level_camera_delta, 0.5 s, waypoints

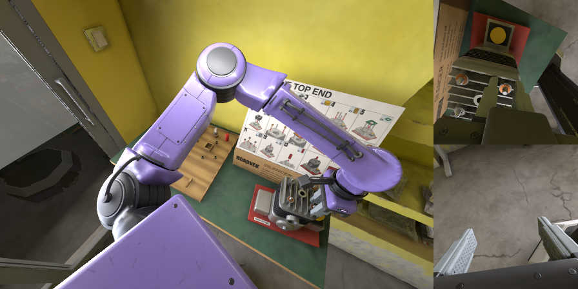R 83 1003 -390, -61 57 -55, -68 0 74, 94. L 288 467 161, 0 100 0, -29 0 -96, 25. Base. Head 48 50. Camera 1489, 0 77 64, 100 0 0

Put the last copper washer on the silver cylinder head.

R500500500 L456466527500501500500 B500500500
